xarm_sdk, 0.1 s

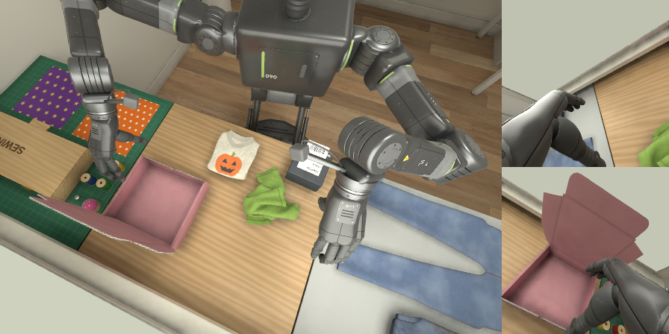R 432 -371 218, -2 17 -99, 97 -22 -5, 96, tips 15 -12 123, 21 106 124, 4 106 125, -13 107 122, -28 104 102. L 528 129 274, -1 0 -100, -100 0 1, 96, tips 15 12 123, 21 -106 124, 4 -106 125, -13 -107 122, -28 -104 102. Base. Camera 613 -1 779, -36 -8 -93, -19 98 -1
right.set_servo_cartesian([431.8, -371.0, 218.3, -176.8, -9.0, 76.9])
right.set_gripper_position(850)
right.move_thumb(14.9, -12.0, 123.1)
right.move_index(21.1, 105.6, 124.2)
right.move_middle(3.9, 106.3, 125.3)
right.move_ring(-12.6, 106.7, 121.6)
right.move_little(-28.2, 104.4, 102.2)
left.set_servo_cartesian([528.3, 128.6, 273.8, 179.7, 0.1, -90.1])
left.set_gripper_position(850)
left.move_thumb(15.1, 12.0, 123.1)
left.move_index(21.1, -105.7, 124.2)
left.move_middle(4.0, -106.2, 125.3)
left.move_ring(-12.5, -106.9, 121.5)
left.move_little(-28.1, -104.4, 102.2)
base.move(0.0, 0.0, 0.0)

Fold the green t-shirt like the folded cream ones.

right.set_servo_cartesian([418.1, -364.5, 186.3, -173.4, -13.8, 73.2])
left.set_servo_cartesian([528.5, 128.3, 273.8, 179.7, 0.1, -90.1])
